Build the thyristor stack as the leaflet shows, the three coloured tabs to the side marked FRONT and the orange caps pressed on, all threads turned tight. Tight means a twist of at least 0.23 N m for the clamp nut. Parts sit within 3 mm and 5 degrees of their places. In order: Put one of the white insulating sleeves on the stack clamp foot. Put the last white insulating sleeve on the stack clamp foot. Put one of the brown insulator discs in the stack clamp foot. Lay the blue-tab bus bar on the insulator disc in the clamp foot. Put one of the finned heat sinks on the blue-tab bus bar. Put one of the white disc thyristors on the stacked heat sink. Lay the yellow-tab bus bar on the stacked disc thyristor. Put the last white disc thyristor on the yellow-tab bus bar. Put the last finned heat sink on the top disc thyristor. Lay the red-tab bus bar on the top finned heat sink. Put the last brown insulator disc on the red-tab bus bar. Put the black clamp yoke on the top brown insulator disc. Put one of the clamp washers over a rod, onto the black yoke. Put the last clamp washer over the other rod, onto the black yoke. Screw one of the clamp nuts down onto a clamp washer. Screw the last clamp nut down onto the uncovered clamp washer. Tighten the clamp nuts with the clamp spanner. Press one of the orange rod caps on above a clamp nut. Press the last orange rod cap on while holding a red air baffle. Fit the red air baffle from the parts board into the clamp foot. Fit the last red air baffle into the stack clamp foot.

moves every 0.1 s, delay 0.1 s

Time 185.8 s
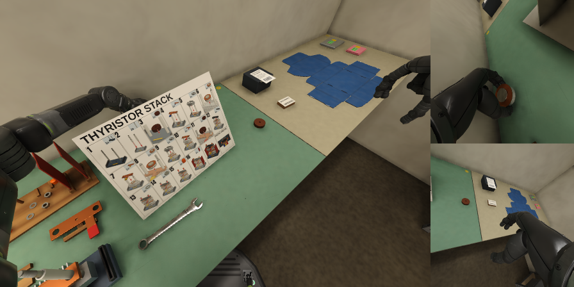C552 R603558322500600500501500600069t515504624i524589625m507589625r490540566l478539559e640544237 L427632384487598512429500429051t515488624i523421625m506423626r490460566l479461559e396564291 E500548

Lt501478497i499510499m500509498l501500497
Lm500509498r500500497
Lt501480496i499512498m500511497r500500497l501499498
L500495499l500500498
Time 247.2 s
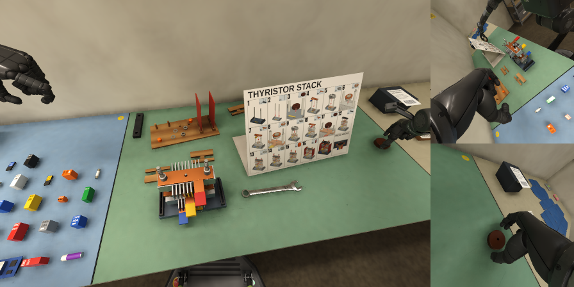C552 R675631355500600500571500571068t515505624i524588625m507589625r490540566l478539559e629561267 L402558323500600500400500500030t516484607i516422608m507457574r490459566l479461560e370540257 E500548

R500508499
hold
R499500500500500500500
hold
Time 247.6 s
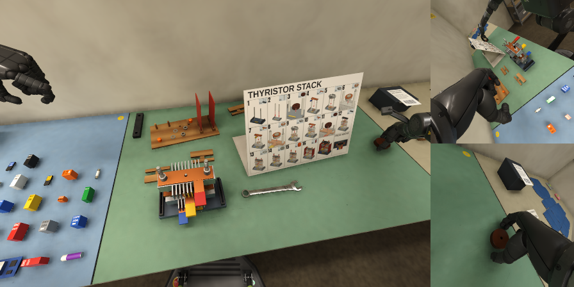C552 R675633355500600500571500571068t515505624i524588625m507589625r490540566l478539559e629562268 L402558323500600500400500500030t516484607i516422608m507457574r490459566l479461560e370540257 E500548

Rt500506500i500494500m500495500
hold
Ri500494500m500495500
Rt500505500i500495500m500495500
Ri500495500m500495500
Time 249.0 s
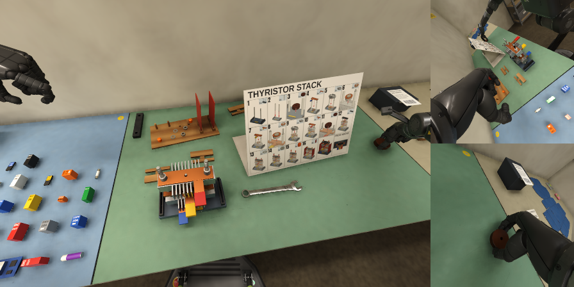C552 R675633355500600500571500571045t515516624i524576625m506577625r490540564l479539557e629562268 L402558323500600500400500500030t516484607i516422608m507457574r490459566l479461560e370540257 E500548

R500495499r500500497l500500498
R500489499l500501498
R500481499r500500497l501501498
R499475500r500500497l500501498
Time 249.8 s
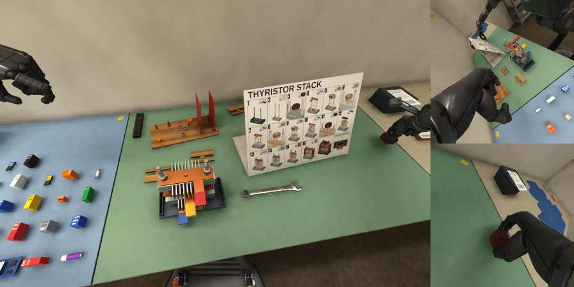C552 R675624355500600500571500571044t515516624i523575625m507576625r490540558l479540553e631558265 L402558323500600500400500500030t516484607i516422608m507457574r490459566l479461560e370540257 E500548

Rr500501499l500501499
hold
hold
Rt502515498i500493499r500502499
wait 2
R490496497500499500500
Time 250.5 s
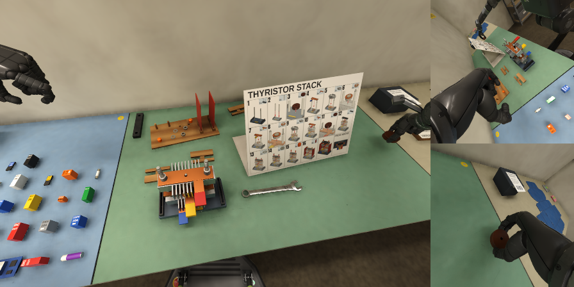C552 R675622355500600500571500571044t514516624i524575625m507576625r490543556l478541551e631557265 L402558323500600500400500500030t516484607i516422608m507457574r490459566l479461560e370540257 E500548

R478492493500497500500
R463487488500495500500
R453484485500493500500 L499499498
R445482483500492501500
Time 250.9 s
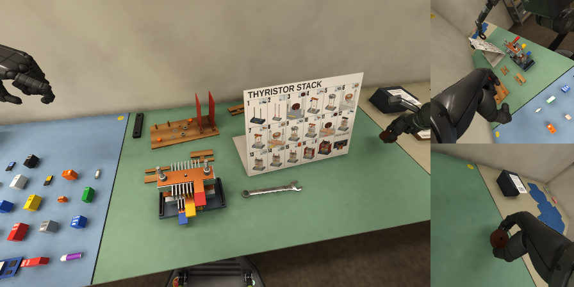C552 R666619352500600500568500574044t515516624i524575625m507576625r490543556l478541551e635554256 L402558323500600500400500500030t516484607i516422608m507457574r490459566l479461560e370540257 E500548

R443482482500492501500
R443482482500492501500
R443482483500491501500
R442482483500491501500
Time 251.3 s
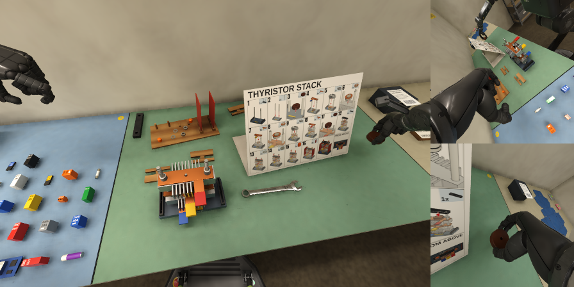C552 R645613346500600500560500580044t515516624i524575625m507576625r490543556l478541551e638552247 L402558322500600500400500500030t516484607i516422608m507457574r490459566l479461560e370540257 E500548

R443482483500492501500
R442482483499492501500
R442482483499492501500
R442482483499491500500
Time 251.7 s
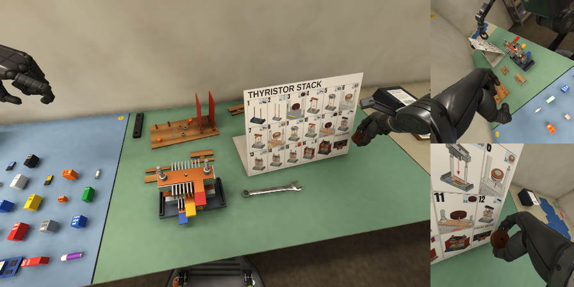C552 R626607340499600501552500586043t515517624i524574625m507576625r490543556l478541551e639551244 L402558322500600500400500500030t516484607i516422608m507457574r490459566l479461560e370540257 E500548

R442482483500491500500
R443482483500491501500
R444483483500492501500e498496512
R444483483499492501500
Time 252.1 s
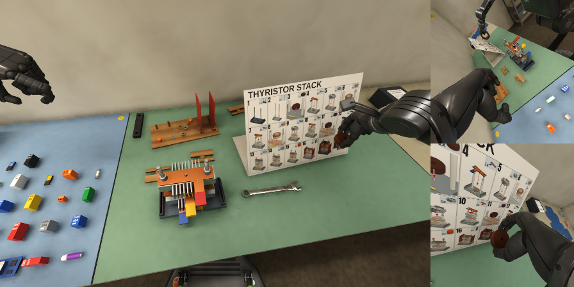C552 R604601334499600501542500591043t515517624i524574625m507576625r490543556l478541551e639550245 L402558322500600500400500500030t516484607i516422608m507457574r490459566l479461560e370540257 E500548

R443483483499492501500
R443483483499492501500
R443482483500492500500
R443482483500491500500
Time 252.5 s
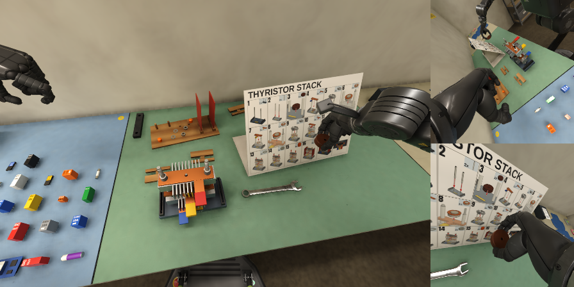C552 R580594326499600500531500595043t515517624i524574625m507576625r490543556l478541551e636549256 L402558322500600500400500500030t516484607i516422608m507457574r490459566l479461560e371540257 E500548

R443483483500491501500e482493540
R444483483500492501500e478489543
R444483483500492501500e472488546
R444482483500492500500
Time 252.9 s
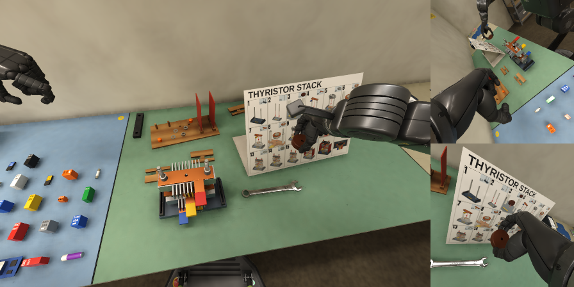C552 R561588321498600500521500598043t515517624i524574625m507576625r490543556l478541551e630547268 L402558322500600500400500500030t516484607i516422608m507457574r490459566l479461560e371540257 E500548

R443482483500491500500
R444482483499492500500
R444483483499492501500
R444482483500492501500e449471537
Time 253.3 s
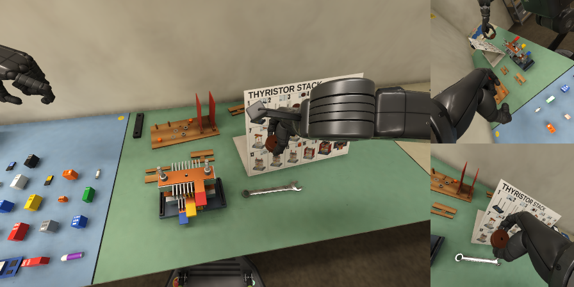C552 R539582314499600500510500599043t515517624i524574625m507576625r490543556l478541551e616542286 L403558322500600500400500500030t516484607i516422608m507457574r490459566l479461560e371540257 E500548

R444483482500491501500e448465530 Le501496499
R444482482500491501500e446457523 Le501496498
R445482482500492501500e444464518
R445482482500492501500e442472515
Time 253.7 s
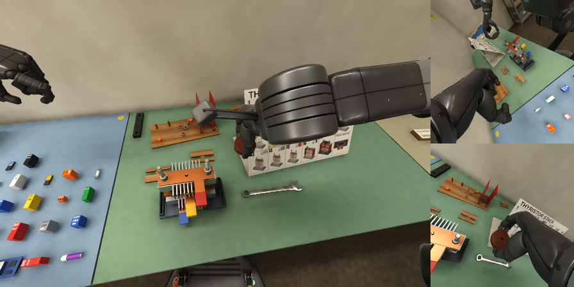C552 R517575308498600500499500600043t515517624i524574625m507576625r490543556l478541551e596530299 L403558322500600500400500500030t516484607i516422608m507457574r490459566l479461560e371538256 E500548

R445483482500492501500
R446484482500492501500e446476506
R449487483500492501500e450472499
R461498487500494500500
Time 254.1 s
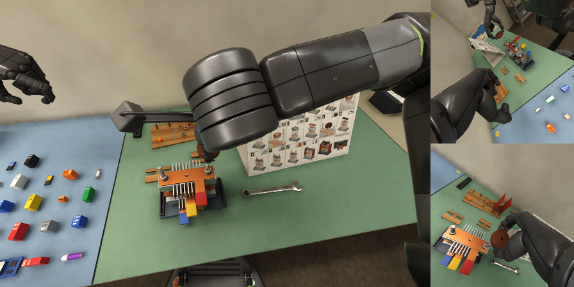C552 R496569302497600500489500599043t515517624i524574625m507576625r490543556l478541551e575520304 L403558322500600500400500500030t516484607i516422608m507457574r490459566l479461560e371538256 E500548

R475510491500496500500
R489516496
R497513499
R501507499500500501500
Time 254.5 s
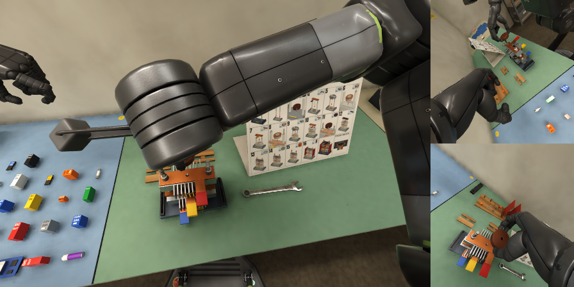C552 R484572298498600499483500599043t515517624i524574625m507576625r490543556l478541551e563517304 L403558323500600500400500500030t516484607i516422608m507457574r490459566l479461560e371538256 E500548

R502503499
hold
hold
hold
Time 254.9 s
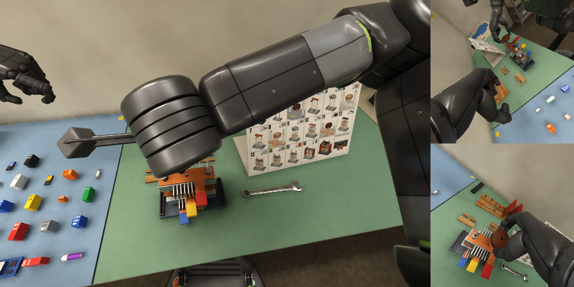C552 R484574298497600499483500599043t515517624i524574625m507576625r490543556l478541551e563518304 L403558322500600500400500500030t516484607i516422608m507457574r490459566l479461560e371538256 E500548

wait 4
R502499499m500493499
hold
hold
hold
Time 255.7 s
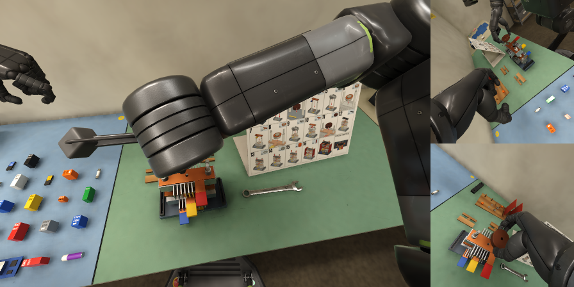C552 R484574298497600499483500599043t515517624i524574625m507576626r490543556l478541551e563518304 L403558322500600500400500500030t516484607i516422608m507457574r490459566l479461560e371538256 E500548

R502509498
R502520498
R502528498
R501528499
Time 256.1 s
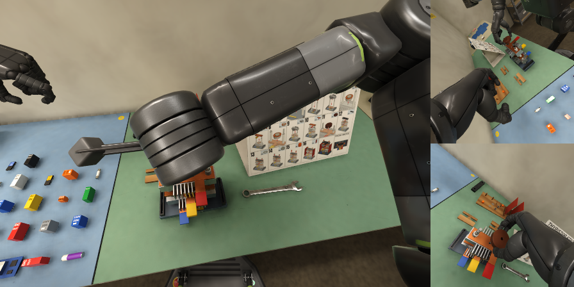C552 R485579298497600499483500599043t515517624i524574625m507576626r490543556l478541551e563520305 L403558322500600500400500500030t516484607i516422608m507457574r490459566l479461560e371538256 E500548

R501523499
R501515499
R501506499
R501502499
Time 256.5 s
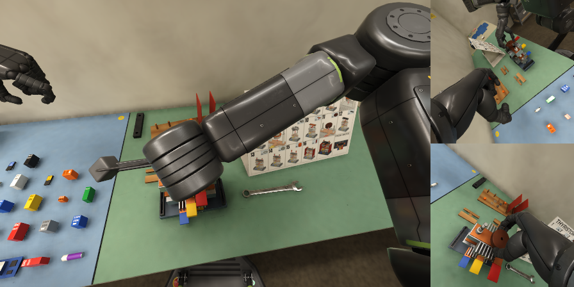C552 R485587298497600499483500599043t515517624i524574625m507576626r490543556l478541551e561525307 L403558322500600500400500500030t516484607i516422608m507457574r490459566l479461560e371538256 E500548

hold
hold
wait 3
R500503499500500499500
R500507499500500498500
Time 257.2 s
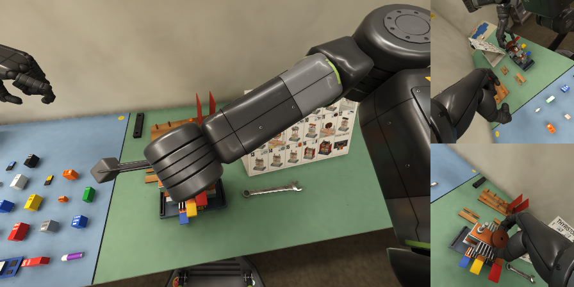C552 R484588298498600499483500599043t515517624i524574625m507576626r490543556l478541551e561525307 L403558322500600500400500500030t516484607i516422608m507457574r490459566l479461560e371538256 E500548

R500509499
R501508500
hold
hold
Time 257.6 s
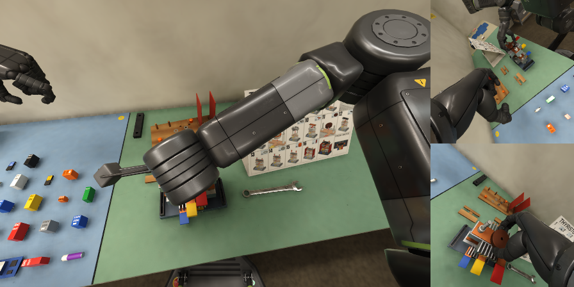C552 R484591298499600499483501599043t515517624i524574625m507576626r490543556l478541551e560526307 L403558322500600500400500500030t516484607i516422608m507457574r490459566l479461560e371538256 E500548

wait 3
R501499499
hold
hold
Rt500507499i499496499m500496499
Rt499500500i500499500m500499500
Rt500499500i500501500m500501500
Rt500499500i500502500m500502500
Rt500499500i500503500m500503500
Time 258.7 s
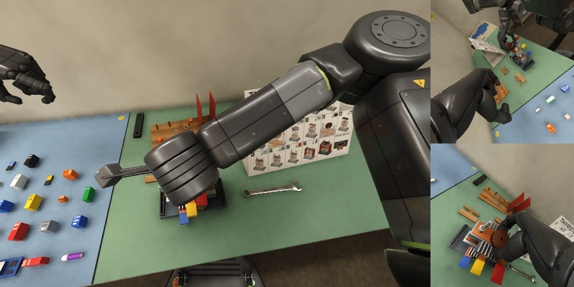C552 R484591298499600499483501599048t515515624i524576625m507578626r490543556l478541551e559527307 L403558322500600500400500500030t516484607i516422608m507457574r490459566l479461560e371538256 E500548

Rt500498500i500503500m500503500
Rt500492500i500509500m500507500r500498504l500500502
Rt500494500l500499503
Rr500498507l501498506
Ri499502500
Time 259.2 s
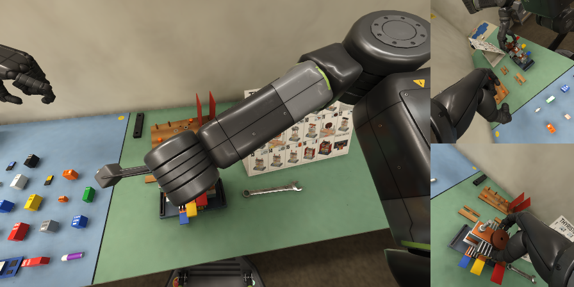C552 R484591298499600499483501599061t515509625i524585625m507585626r490541560l478540554e559527307 L403558322500600500400500500030t516484607i516422608m507457574r490459566l479461560e371538256 E500548

R500495499l500500503
R499487499r500500502l500500502
R497477498m499500500r500500502l500500502
R496468498r500500502
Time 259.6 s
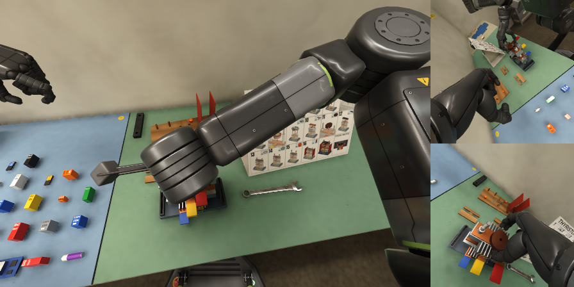C552 R484588298499600499483501599062t515508624i523585625m507585626r490541564l478540558e559526307 L403558322500600500400500500030t516484607i516422608m507457574r490459566l479461560e371538256 E500548

R496466498r500500502
R498469499
R500476499
R501483499
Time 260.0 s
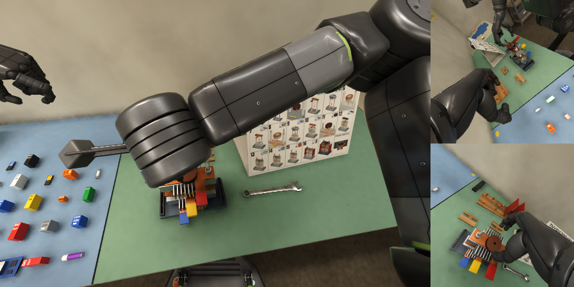C552 R482577298499600499483501599062t515508624i523585625m506585626r490541566l479539559e560520305 L403558322500600500400500500030t516484607i516422608m507457574r490459566l479461560e371538256 E500548

R501489499
hold
hold
hold
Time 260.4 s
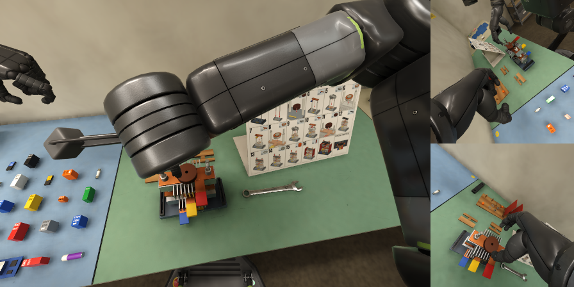C552 R482573297499600499483501599062t515508624i523585625m506585626r490541566l479539559e560517304 L403558322500600500400500500030t516484607i516422608m507457574r490459566l479461560e371538256 E500548

hold
R502499499 Lt501502504i500497505m499500505
Lt503509512i502488514m498495523
Lt499518516i505478516m498472544
Lt499523513i507476510m501448545
Lt498518506i505486503m504447529
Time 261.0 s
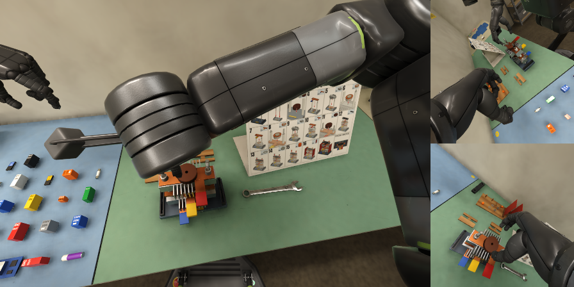C552 R482573297499600499483501599062t515508624i523585625m506585626r490541566l479539559e560517304 L403558322500600500400500500069t516501623i520399624m506435617r490459566l479461560e371538256 E500548

Lt501510500i503496500m501464508
Lt499505499i502500500m500481500
hold
hold
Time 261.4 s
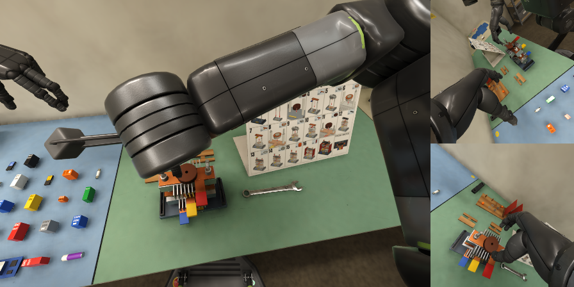C552 R482573297499600499483501599062t515508624i523585625m506585626r490541566l479539559e560517304 L403558322500600500400500500096t515512623i524395624m506395625r490459566l479461560e371538256 E500548

hold
R511498501
R523496504501501500500
R539494507 L502498499
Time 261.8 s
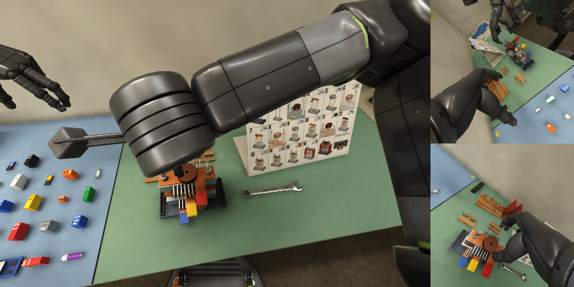C552 R485573298499600499483501599062t515508624i523585625m506585626r490541566l479539559e561517304 L403558322500600500400500500096t515512623i524394624m506394625r490459566l479461560e371538256 E500548

R549493509500502500500
R556493510500502500500
R558493511500503500500
R559492511
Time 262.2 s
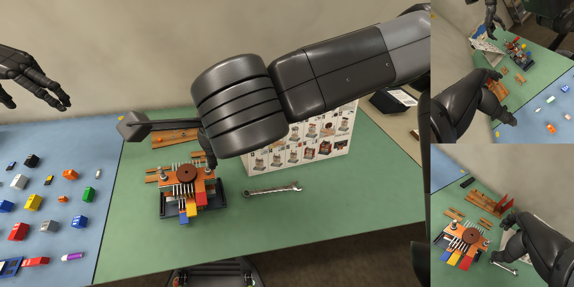C552 R505570302499600500486500599062t515508624i523585625m506585626r490541566l479539559e586519300 L403558322500600500400500500096t515512623i524394624m506394625r490459566l479461560e371538256 E500548

R559492511500503499500
R559492511
R559492511500503500500
R559492510500502500500
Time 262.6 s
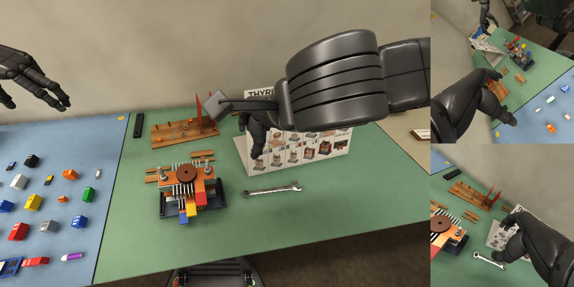C552 R527567307499600500489500599062t515508624i523585625m506585626r490541566l479539559e610525288 L403558322500600500400500500096t515512623i524394624m506394625r490459566l479461560e371538256 E500548

R559492510500503499500e552515452
R559492511
R559492511500503500500
R559492511500503500500
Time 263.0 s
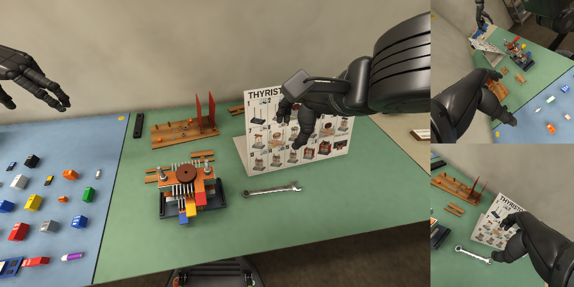C552 R547565311499600500492500600062t515508624i523585625m506585626r490541566l479539559e624530274 L403558323500600500400500500096t515512623i524394624m506394625r490459566l479461560e371538256 E500548

R559492511
R559493512500502499500
R558493512500502500500
R559492512500503500500
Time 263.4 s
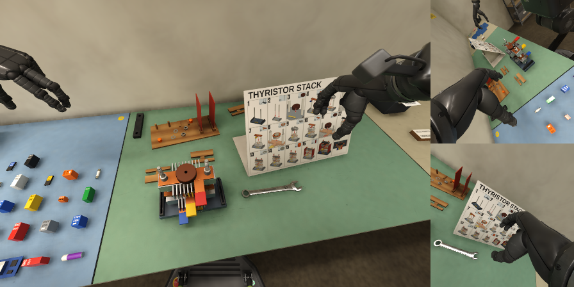C552 R568563315499600500495500600062t515508624i523585625m506585626r490541566l479539559e635538255 L403558323500600500400500500096t515512623i524394624m506394625r490459566l479461560e370538256 E500548

R559492511500503500500
R557493511500503499500
R553493510
R543494509501502499500
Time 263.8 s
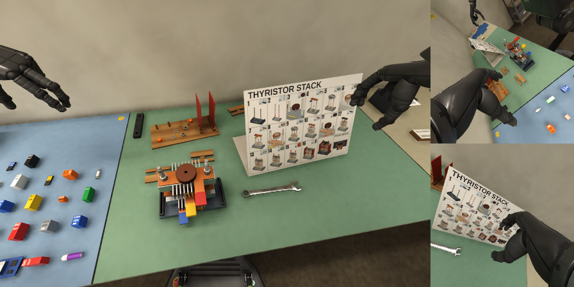C552 R591560319499600499499501600062t515508624i523585625m506585626r490541566l479539559e639543242 L403558323500600500400500500096t515512623i524394624m506394625r490459566l479461560e370538257 E500548

R533495507
R523497505
R515498503
R507498501
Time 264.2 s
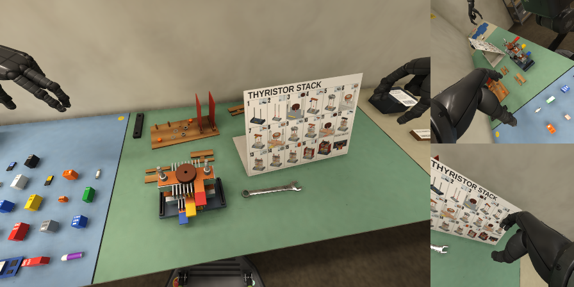C552 R603559322500600500500500600062t515508624i523585625m506585626r490541566l479539559e640544237 L403558323500600500400500500096t515512623i524394624m506394625r490459566l479461560e370538256 E500548

hold
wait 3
R500500500
hold
B503498494
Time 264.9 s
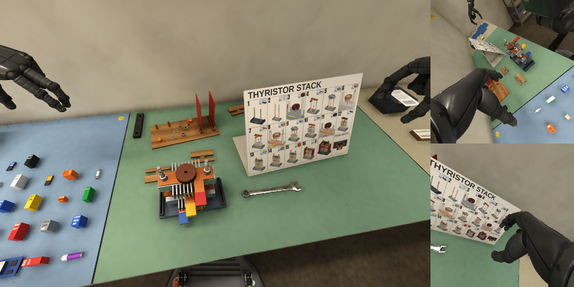C552 R604558322500600500500500600062t515508624i523585625m506585626r490541566l479539559e640544237 L403558323500600500400500500096t515512623i524394624m506394625r490459566l479461560e370538257 E500548

B509492480
B517485461
B524479446
B527476439
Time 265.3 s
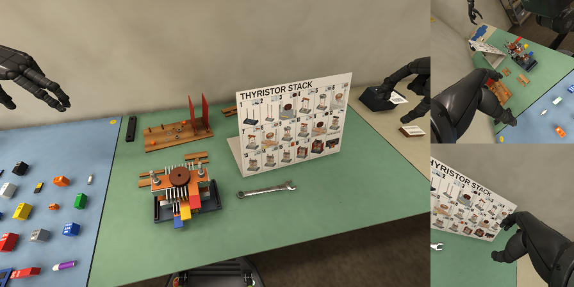C552 R604558322501600501500499600062t515508624i523585625m506585626r490541566l479539559e641544238 L403558323501600501400501500096t515512623i524394624m506394625r490459566l479461560e372538258 E500548

B527476440
B522480449
B516486463
B507494482
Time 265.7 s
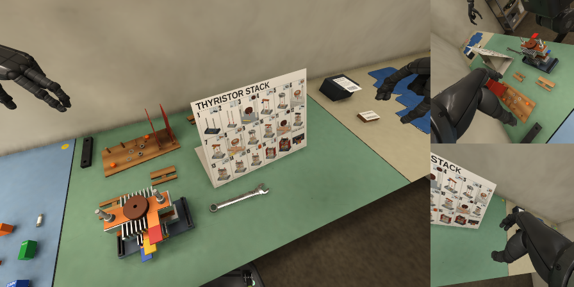C552 R604559322500600500500500600062t515508624i523585625m506585626r490541566l479539559e640544234 L402558322500600500400500500096t515512623i524394624m506394625r490459566l479461560e370538257 E500548

hold
hold
hold
hold
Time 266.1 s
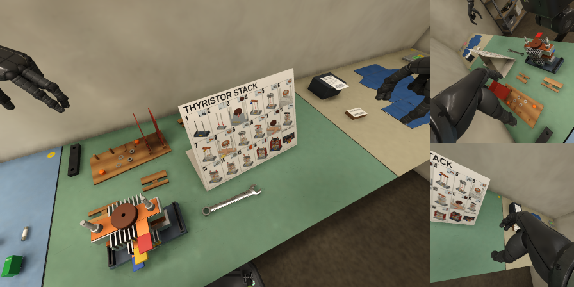C552 R604558322500600501500499600062t515508624i523585625m506585626r490541566l479539559e640544237 L402558322500600500400500500096t515512623i524394624m506394625r490459566l479461560e371538257 E500548

hold
hold
hold
hold
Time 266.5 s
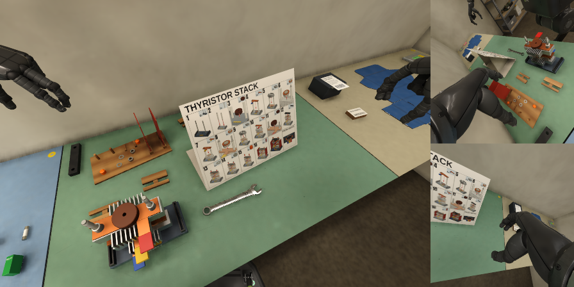C552 R604559322500600500500500600062t515508624i523585625m506585626r490541566l479539559e640544237 L403558323500600500400500500096t515512623i524394624m506394625r490459566l479461560e370538256 E500548

hold
hold
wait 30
L499501500t500496501i500502501m500501500
L494507502500498500500t500489501i500510501m500506500
